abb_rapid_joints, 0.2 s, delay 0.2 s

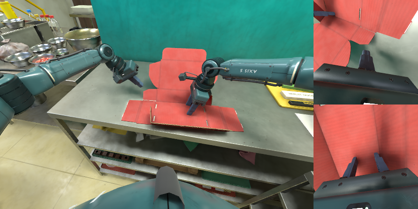R joints 97 29 -112 80 -71 62 -44, 537 -115 17, 1 23 -97, 100 -3 1, 49. L joints 81 31 -83 62 109 -61 20, 633 118 67, 21 -58 -79, 13 82 -56, 0. Torso joints 324. Base. Head 4 44. Camera 110 6 436, 72 5 -69, 6 -100 0
T_ROB_R: MoveAbsJ [97.0,29.1,-112.4,80.0,-71.1,62.4,-43.6], vmax, fine, tool0;
T_ROB_R: g_MoveTo 49.3;
T_ROB_L: MoveAbsJ [81.4,31.3,-83.0,62.2,108.9,-60.8,19.5], vmax, fine, tool0;
T_ROB_L: g_MoveTo 0.0;
Set_torso [323.7];
Set_base [0.0,0.0,0.0];
Set_head [3.6,43.7];

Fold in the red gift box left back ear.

T_ROB_R: MoveAbsJ [96.2,29.2,-113.0,80.4,-71.8,61.4,-43.2], vmax, fine, tool0;
T_ROB_R: g_MoveTo 50.1;
T_ROB_L: MoveAbsJ [78.1,30.2,-84.1,66.4,104.8,-55.8,24.0], vmax, fine, tool0;
T_ROB_L: g_MoveTo 0.5;
